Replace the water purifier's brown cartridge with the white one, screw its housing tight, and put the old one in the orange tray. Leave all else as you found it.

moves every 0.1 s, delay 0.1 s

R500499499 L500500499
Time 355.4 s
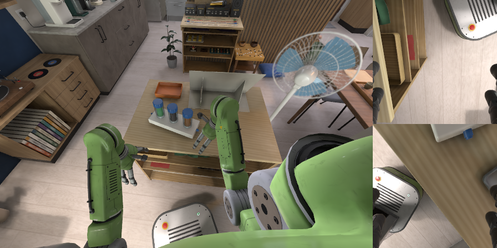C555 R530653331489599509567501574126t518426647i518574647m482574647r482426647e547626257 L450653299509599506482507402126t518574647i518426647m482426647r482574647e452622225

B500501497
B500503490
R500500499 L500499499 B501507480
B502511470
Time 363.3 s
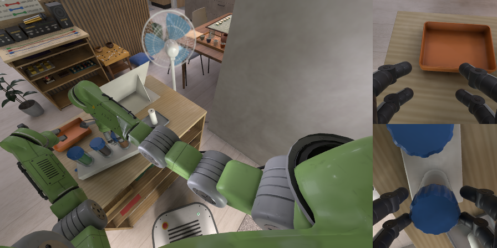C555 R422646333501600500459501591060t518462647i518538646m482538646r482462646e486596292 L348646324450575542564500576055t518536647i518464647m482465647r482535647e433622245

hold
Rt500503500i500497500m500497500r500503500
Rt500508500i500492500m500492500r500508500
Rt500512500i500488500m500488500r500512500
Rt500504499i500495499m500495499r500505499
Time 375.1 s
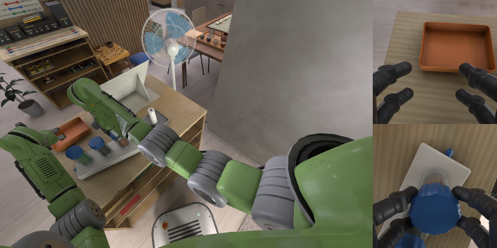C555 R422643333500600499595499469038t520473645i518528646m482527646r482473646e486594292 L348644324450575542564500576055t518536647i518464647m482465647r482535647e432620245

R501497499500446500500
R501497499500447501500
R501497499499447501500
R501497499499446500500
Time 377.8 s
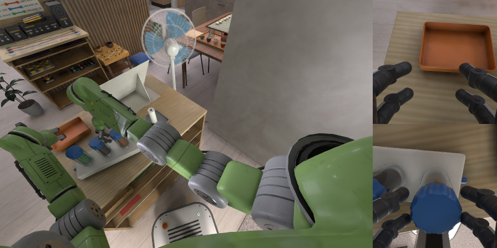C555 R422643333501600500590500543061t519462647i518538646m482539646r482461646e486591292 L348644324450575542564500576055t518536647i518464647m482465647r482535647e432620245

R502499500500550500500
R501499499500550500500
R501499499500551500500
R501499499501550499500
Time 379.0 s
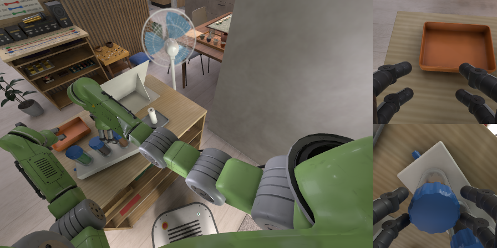C555 R422643333500600499464499407061t519462647i518538646m482539646r482461646e485599293 L348644324450575542564500576055t518536647i518464647m482465647r482535647e433620245

R502500499500550500500
R501499499501550500500
R501499499500550500500
R502499499500550500500
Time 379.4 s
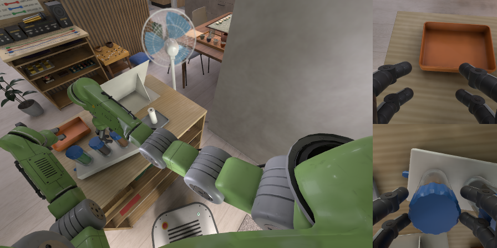C555 R422643333500600500414500449061t519462647i518538646m482539646r482461646e484601293 L348644324450575542564500576055t518536647i518464647m482465647r482535647e433620245

R502499499500550500500
R501498499500550500500
R502499499500550500500
R502499499500548500500
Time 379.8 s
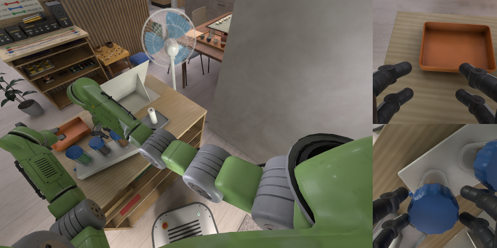C555 R422643333500600499403500522061t519462647i518538646m482539646r482461646e484602293 L348644324450575542564500576055t518536647i518464647m482465647r482535647e433620245

R502499499500540500500
R502499499500530500500
R502499499500516500500
hold
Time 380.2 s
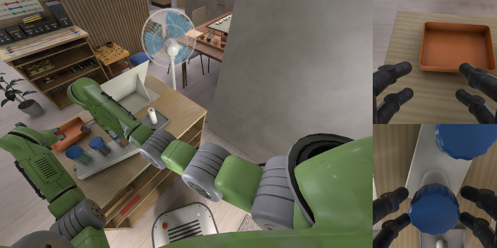C555 R422643333500600499428500569061t519462647i518538646m482539646r482461646e484602293 L348644324450575542564500576055t518536647i518464647m482465647r482535647e433620245

hold
hold
Rt500506500i500494500m500494500r500506500
Rt500511500i500489500m500489500r500511500
Rt500512500i500488500m500488500r500512500
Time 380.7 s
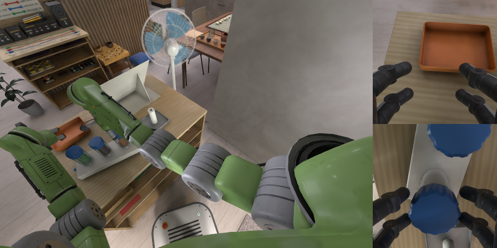C555 R422643333500600499429500570050t519467647i518533646m482534646r482466646e484602293 L348644324450575542564500576055t518536647i518464647m482465647r482535647e433620245

Rt500504499i500495499m500494499r500505499
Rt500515495i500479493m500478493r500522493
Rt500529488i500461482m500459481r500541481
Rt500536483i500452473m500450472r500550472
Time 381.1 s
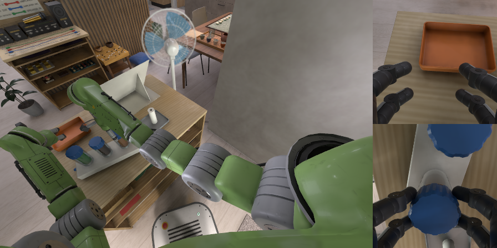C555 R422643333500600499429500570038t519473646i518527645m482528645r482471646e484602293 L348644324450575542564500576055t518536647i518464647m482465647r482535647e433620245

hold
R501498499500493500500i500453474m500452474
R501497499500479500500t498533484
R501497499500466500500
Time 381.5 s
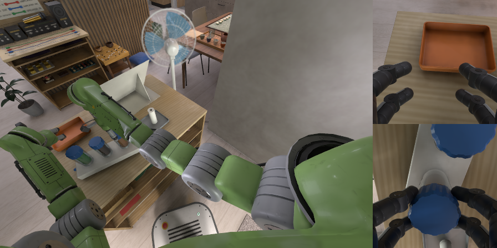C555 R422643333500600499419501559037t520474645i518527645m482528645r482472645e484602293 L348644324450575542564500576055t518536647i518464647m482465647r482535647e432620245

R501497499500456501500
R502497499500451501500
R501497499500449501500
R501497499501449501500
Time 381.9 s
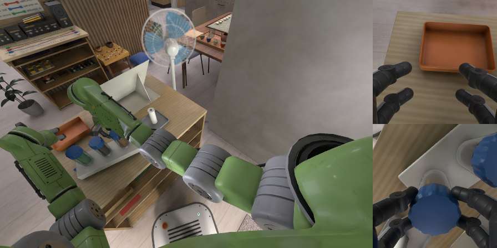C555 R422643333500600499400500492037t519474645i518526645m482527645r482472645e484601293 L348644324450575542564500576055t518536647i518464647m482465647r482535647e432620245

R501497499501449501500
R501497499500449500500
R501497500500449500500
R501497499500449501500
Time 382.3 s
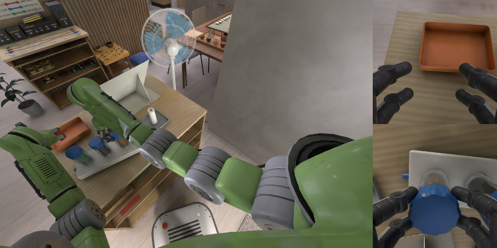C555 R422643333500600499434500425037t519474645i518527645m482528645r482472645e485600292 L348644324450575542564500576055t518536647i518464647m482465647r482535647e432620245

R501497499500449501500
R500497499500449501500
R500497499500449501500
R500497499500449501500
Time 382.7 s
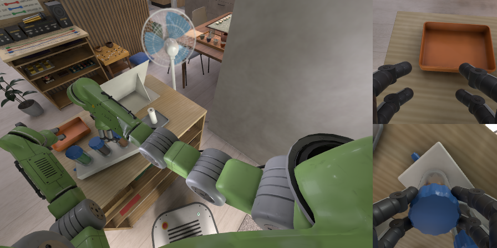C555 R422643333500600500505500400037t519474645i518527645m482528645r482472645e485598292 L348644324449575542564500576055t518536647i518464647m482465647r482535647e432620245

R500497499500449500500
R500497499499449500500
R500497499499450501500
R500497498500449501500
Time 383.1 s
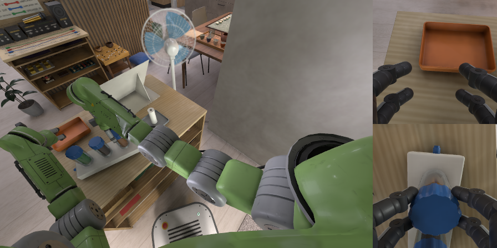C555 R422643333500600499573499432037t519474645i518527645m482528646r482472645e485595292 L348644324450575542564500576055t518536647i518464647m482465647r482535647e432620245

R500497498500449501500m501451473
R500497498500449501500e500494501
R501497498500449501500
R501497498500449500500
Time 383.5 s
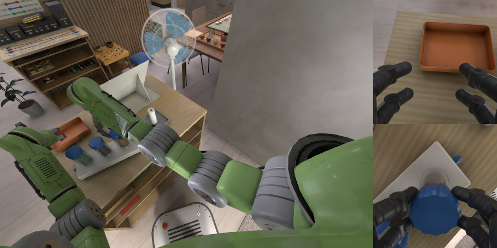C555 R422643333500600500599500512037t519474645i518527645m482528646r482472645e486593292 L348644324450575542564500576055t518536647i518464647m482465647r482535647e432620245

R501497498500449500500
R501497498499449501500
R501497498499450501500
R501497498500454501500
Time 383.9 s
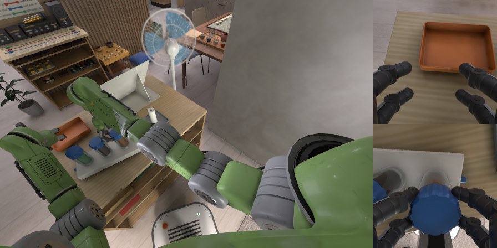C555 R422643333500600499570500571037t519474645i518527645m482528646r482472645e486589291 L348644324450575542564500576055t518536647i518464647m482465647r482535647e433620245

R501497498500460500500
R501496498500469500500
R502496499500478500500
R503497499500487500500
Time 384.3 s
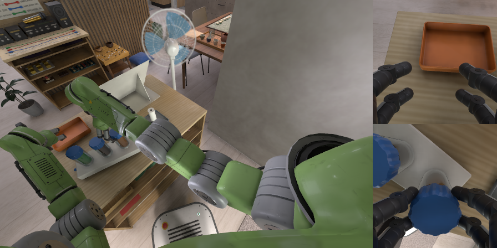C555 R422642333501600500529500596037t519474645i518527645m482528646r482472645e486586291 L348644324450575543564500576055t518536647i518464647m482465647r482535647e433620245

R502498500500494500500
hold
hold
hold
R502485499 L512492499
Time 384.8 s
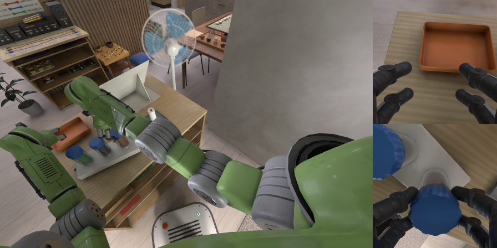C555 R422642333501600500523500597037t519474645i518527645m482528646r482472645e486586291 L348644324450575542564500576055t518536647i518464647m482465647r482535647e433620245

R502471499 L524485500
R502460499e496480503 L534478500
R503456499e496479504 L541474501e515497495
R502454499 L543472501e514498497
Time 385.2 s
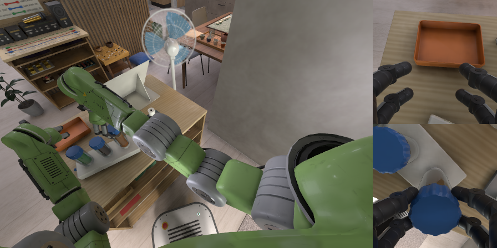C555 R422629333500600500523500597037t519474645i518527645m482528646r482472645e486579292 L359638324449575543564500576055t518536647i518464647m482465647r482535647e439619242

R503456500 L544474501e512500499
R510460507502502501500t499533485i501453474m501451472r501548473 L546476502e512501499
R521469515505505501500e511493503 L548481502e512501497
R532479523508507502500e518506503 L550485502
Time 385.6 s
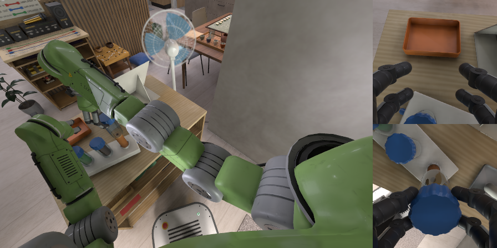C555 R425612336499600502526498597037t519474645i518527645m482528646r482472645e488570293 L378628325449575543564500576055t518536647i518464647m482465647r482535647e445620240

R539485530509508502500e523511503 L552490502
R543489532510508502500i501453474m501452472r501548473 L553497501
R543491533510509502500i501453474m501452472r501548473 L551503501
R542492533510509503500i501453474m501451472r501548473 L550508501
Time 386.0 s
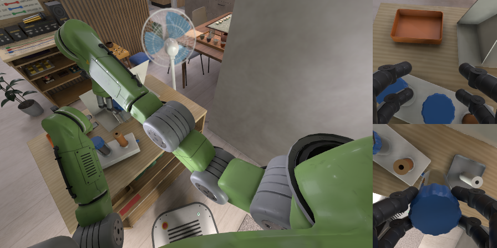C555 R440605349497599516537486592037t519474645i518527645m482528645r482472645e498574293 L400624325449575543564500576055t518536647i518464647m482465647r482535647e450619236

R542492533511509503500i501453474m501452472r501548473 L550513502
R542492533511509504500i501453474m501452472r501548473e525508500 L548515502
R542492533511508504500i501453474m501452472r501548473 L544514501
R542492532510508504500i501453474m501452472r501548473 L535512500
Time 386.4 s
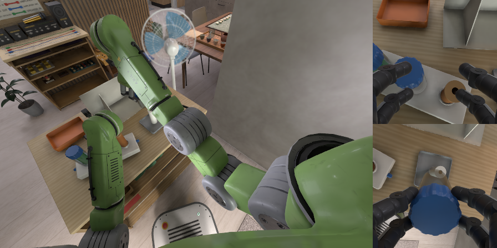C555 R460601366493594534551474582037t519474645i518527645m482528645r482472645e510580294 L423631326449575543564500577055t518536647i518464647m482465647r482535647e453621232

R542492532510508505500i501453474m501452472r501548473 L524508500
R541492533510508505500i501453474m501452472r501548473 L512504500
R540492532510508505500i501453474m501452472r501548473
R540492531510508506500i501453474m501452472r501548473
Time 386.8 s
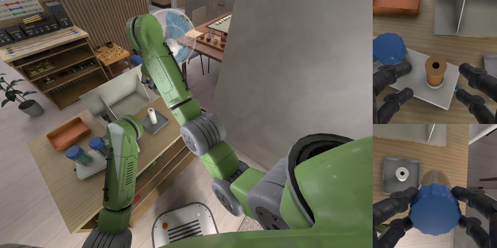C555 R476598379492588547562468572037t519474645i518527645m482528645r482472645e518587297 L429634326449575542564500577055t518536647i518464647m482465647r482535647e453622232

R538492529510507506500i502453474m502452472r502548473e519510504
R530494523508505504500i502453474m502452472r502548473e515508504
R521495515506504503500i502453474m502452472r502548473
R511497507i502453474m502452472r502548473
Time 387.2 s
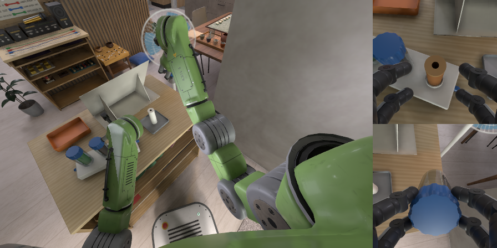C555 R490595391490581558570465562037t519474645i518527645m482528645r482472645e524590299 L429633326449575542564500576055t518536647i518464647m482465647r482535647e453622232

Ri502453474m502452472r502548473
Ri502453474m502452472r502548473
Ri502453473m502452472r502548473
R500499499i502453473m502452472r502548473 L501499499
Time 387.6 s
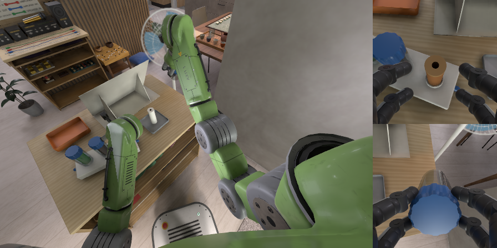C555 R492594392490580560571464560037t519474645i518527645m482528645r482472645e525590299 L429633326449575542564500576055t518536647i518464647m482465647r482535647e454622232

Ri502453474m502452472r502548473
Ri502453474m502452472r502548473 L499505501e500497498
Ri502453474m502452472r502548473 L495515504
Ri502453473m502452472r502548473 L492524506
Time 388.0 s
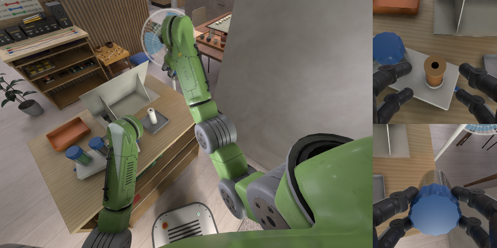C555 R492595393490580560571464560037t519474645i518527645m482528645r482472645e525591299 L428637328449575542564500577055t518536647i518464647m482465647r482535647e453622231

Ri502453473m502452472r502548473 L490529508
Ri502453474m502452472r502548473 L489528509
Ri502453474m502452472r502548473 L488524510
Ri502453474m502452472r502548473 L488520509
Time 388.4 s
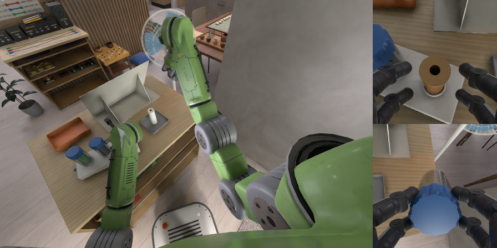C555 R492596393490580560571464560037t519474645i518527645m482528645r482472645e525591299 L423649332449575542564500577055t518536647i518464647m482465647r482535647e453627232

Rt498532485i502453474m502451472r502548473 L489516508501500500500
Ri502453474m502451472r502548473 L492510505
Ri502453474m502451472r502548473 L497503502
Ri502453474m502451472r502548473 L500500499500500500500
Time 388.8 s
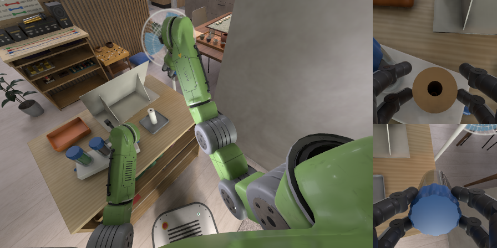C555 R492596393490580560571464560037t519474645i518527645m482528645r482472645e525591299 L420654335449575542564500577055t518536647i518464647m482465647r482535647e453628234

Ri502453474m502451472r502548473
Ri502453474m502451472r502548473
Ri502453474m502451472r502548473 Lt500494500i500506500m500506500r500494500
Ri502453474m502451472r502548473 Lt500488500i500511500m500512500r500488500
Ri502453474m502451472r502548473 Lt500487500i500512500m500513500r500487500
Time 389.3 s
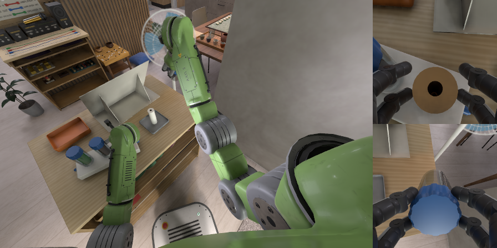C555 R492596393490580560571464560037t519474645i518527645m482528645r482472645e525591299 L420654335449575542564500577049t518532647i518467647m482468647r482532647e453628234

Ri502453474m502451472r502548473 Lt500495498i500507498m500507498r500493498
Ri502453474m502451472r502548473 Lt500484494i500524491m500524491r500476491
Ri502453474m502451472r502548473 Lt500474488i500537482m500538481r500462481
Ri502453474m502451472r502548473 Lt500469484i500542474m500548471r500452471
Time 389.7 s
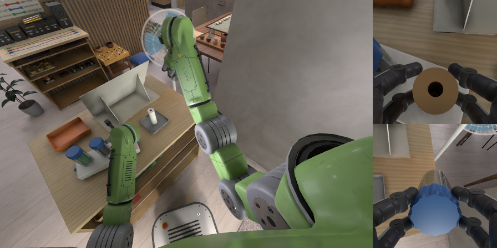C555 R492596393490580560571464560037t519474645i518527645m482528645r482472645e525591299 L420654335449575542564500577000t518509641i518495639m482477646r482523646e453628234

Ri502453474m502451472r502548473 Lt500484492i500522487m500544475r500456475
Ri502453474m502451472r502548473 L500495499t500514506i500481509m500502501r500498501
Ri502453474m502451472r502548473 L500486500
Ri502453474m502451472r502548473 L500479499t500512505m500502501r500497501
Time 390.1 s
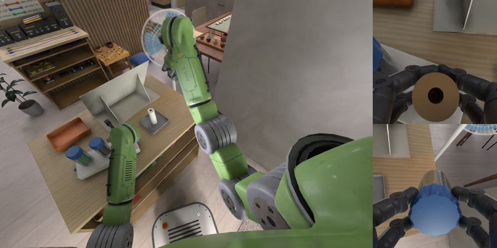C555 R492596393490580560571464560037t519474645i518527645m482528645r482472645e525591299 L420652335450575542564500577005t518513643i518492642m482476647r482524647e453628235

Ri502453474m502451472r502548473 L500474499m500504500
Ri502453474m502451472r502548473 L501475499m500505499r500495499
Ri502453474m502451472r502548473 L501479499m500506499r500494499
Ri502453474m502451472r502548473 L501487499m500507499r500493499
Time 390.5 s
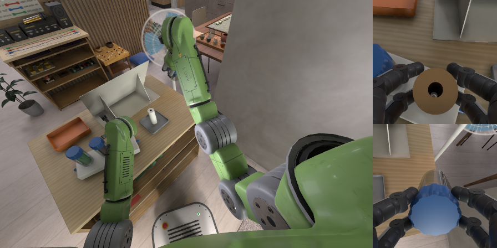C555 R492595393490580560571464560037t519474645i518527645m482528645r482472645e525591299 L420642335450575542564500577026t518521647i518479647m482475648r482524648e453624237

Ri502453474m502451472r502548473
Ri502453474m502451472r502548473 Lm500508498r500492498
Ri502453474m502451472r502548473
Ri502453474m502451472r502548473 L500499499m500509497r500491497
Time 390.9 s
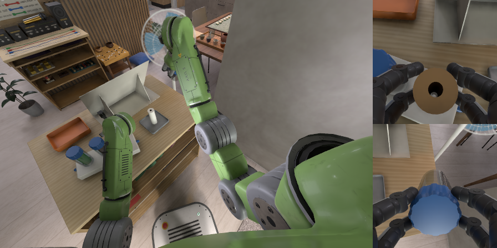C555 R492595393490580560571464560037t519474645i518527645m482528645r482472645e525591299 L420640335449575542564500577026t518521647i518479647m482476647r482524648e453624237

Ri502453474m502451472r502548473
Ri502453474m502451472r502548473 Lm500509497r500491497
Ri502453474m502451472r502548473 L500499499m500510497r500490497
Ri502453474m502451472r502548473 L499499499r500490496
Ri502453474m502451472r502548473 Lm500511497r500489496
Ri502453474m502451472r502548473 Lm500511496
Ri502453474m502451472r502548473 Lm500512496r500488496
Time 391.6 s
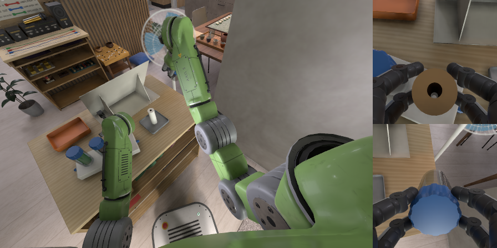C555 R492596393490580560571464560037t519474645i518527645m482528645r482472645e525591299 L419640335449575542564500577026t518521647i518479647m482476647r482524647e453624237

Rt499532486i502453474m502451472r502548473 L500498499
Ri502453474m502451472r502548473 L494488500500499500500m500513496
Ri502453474m502451472r502548473 L486477502500498500500r500487496
Ri502453474m502451472r502548473 L478466505500497499500
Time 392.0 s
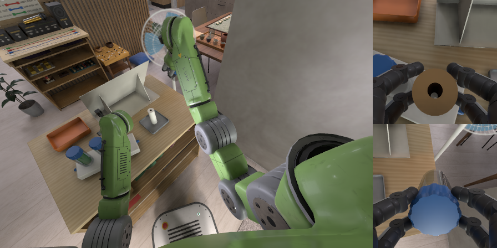C555 R492595393490580560571464560037t519474645i518527645m482528645r482472645e525591299 L416635335449575541563500578026t518521647i518479647m482476647r482524647e452622240

Ri502453474m502451472r502548473 L472460507499496499500m500514496r500486496
Ri502453474m502451472r502548473 L467460508499495500500
Ri502453474m502451472r502548473 L463464508500495500500m500515496r500485496
Ri502453474m502451472r502548473 L459470509500496499500m500515495
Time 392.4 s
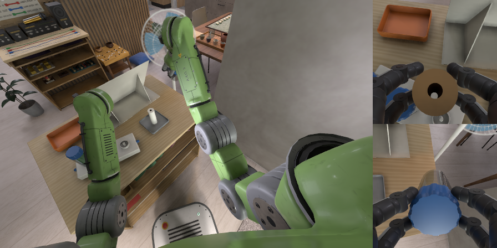C555 R492596392490580560571464560037t519474645i518527645m482528645r482472645e525591299 L402619339447576537558500582026t518521647i518479647m482476647r482524647e447613252

Ri502453474m502451472r502548473 L456476510500496500500m500516495r500484496
Ri502453474m502451472r502548473 L453485511500495500500
Ri502453474m502451472r502548473 L451491511500495500500r500484495
Ri502453474m502451472r502548473 L450498511500496501500m500517495r500483495
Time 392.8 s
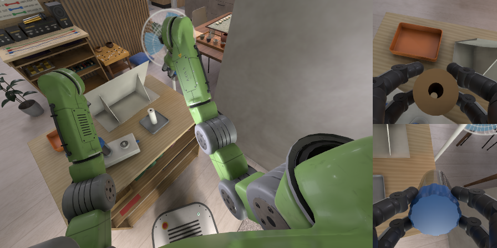C555 R492595392490580560571464560037t519474645i518527645m482528645r482472645e525591299 L381612344446578532551500586026t518521647i518479647m482476647r482524647e438605263

Ri502453474m502451472r502548473 L450504512500496501500
Ri502453474m502451472r502548473 L450509512501496500500m500518494r500482494
Ri502453474m502451472r502548473 L452513511501496501500
Ri502453474m502451472r502548473 L455519510501496501500
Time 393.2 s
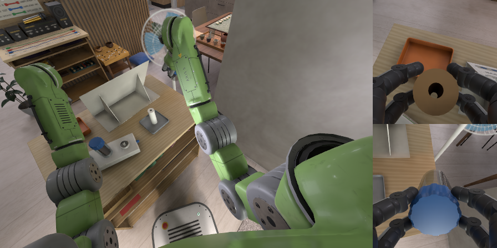C555 R492595392490580560571464560037t519474645i518527645m482528645r482472645e525591298 L359616350444578528546501589026t518521647i518479647m482477647r482523647e428602271

Ri502453474m502451472r502548473 L458525510501496501500m500519494r500481494
Ri502453474m502451472r502548473 L462532510501496501500
Ri502453474m502451472r502548473 L467538509501496501500r500481493
Ri502453474m502451472r502548473 L472543507501496501500m500520494r500480493
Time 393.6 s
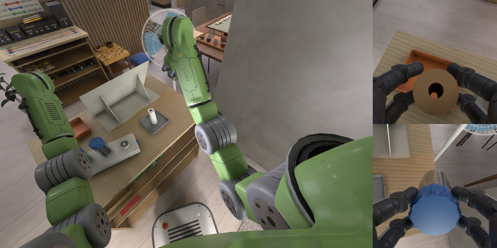C555 R492595392490580560571464560037t519474645i518527645m482528645r482472645e525591298 L342629354442578524540502592026t518521647i518479647m482477647r482523647e419601277

Ri502453474m502451472r502548473 L476545506501497501500m500520493
Ri502453474m502451472r502548473 L481541505501497501500r500480493
Ri502453474m502451472r502548473 L486535504501498501500m500521493r500479493
Ri503453474m502451472r502548473 L491529502501499501500
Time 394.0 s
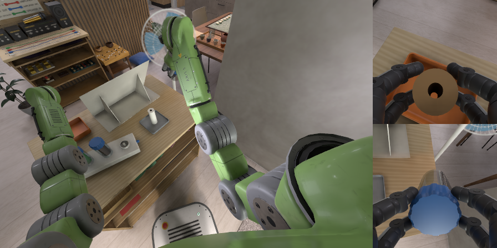C555 R492595392490580560571464560037t519474645i518527645m482528645r482472645e526591298 L332647356440578521535502594026t518521647i518479647m482477647r482523647e414603280

Ri503453474m502451472r503548473 L496525501501499501500r500479492
Ri503453474m502451472r503548473 L500524500m500522492r500478492
Ri503453474m502451472r503548473 L502524500
Ri503453474m502451472r503548473 L502522499m500523492
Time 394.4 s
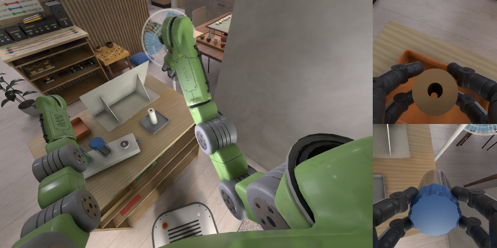C555 R492595392490580560571464560037t519474645i518527645m482528645r482472645e526591298 L330658357440577520534502594026t518521647i518479647m482477647r482523647e413605281

Ri503453474m503451472r503548473 L502517499r500477492
Ri503453474m503451472r503548473 L502510499
Ri503453474m503451472r503548473 Lm500524491r500477491
Ri503453474m503451472r503548473
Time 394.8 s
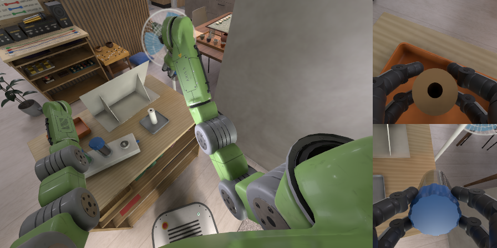C555 R492595392490580560571464560037t519474645i518527645m482528645r482472645e525591298 L330663357440577521534501594026t518521647i518479647m482477647r482523647e413606281

Ri503453474m503451472r503548473 Lr500476491
Ri503453474m503451472r503548473 Lm500525491
Ri503453474m503451472r503548473
Ri503453474m503451472r503548473 Lt500506500i500494500m500519492r500482492
Ri503453474m503451472r503548473 Lt500511500i500489500m500513493r500488494
Ri503453474m503451472r503548473 Lt500513500i500487500m500508494r500493495
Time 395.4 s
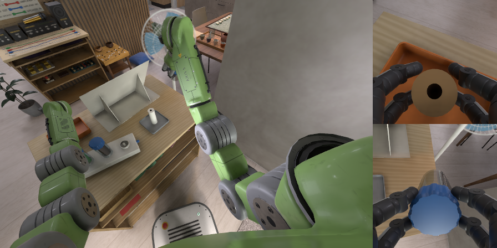C555 R492595392490580560571464560037t519474645i518527645m482528645r482472645e525591298 L330663357440577521534501594037t518527647i518474647m482477646r482523646e413606281

Ri503453474m503451472r503548473 Lm500505496r500495496
Ri503453473m503451471r503548473 Lm500503498r500497498
Ri503453473m503451471r503548473 L501498498500500500500m500501499r500499499
Ri503453474m503451472r503548473 Lm500499500r500501500
